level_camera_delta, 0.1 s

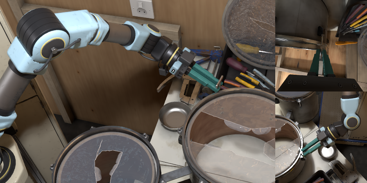R 88 1062 820, 78 42 -46, 51 1 86, 10. Camera 1294, -11 79 61, 99 13 0

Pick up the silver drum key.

R501503500501500501490
